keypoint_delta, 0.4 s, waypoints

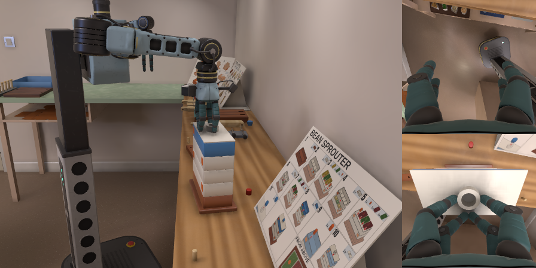R 19 302 958, 0 100 0, 19 0 -98, 36, tips 19 -26 131, 19 26 131, -19 6 131, -19 -8 131. L -275 241 1768, 0 100 0, 16 0 -99, 112, tips 19 66 131, 19 -66 131, -19 -66 131, -19 66 131. Base. Camera 543, 0 32 95, 100 -1 0

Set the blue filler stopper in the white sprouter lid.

R502472503486501512509500482t500493500i500507500m500525500r500478500 L499500500501500500501500500i500500500m500500500 B500500500
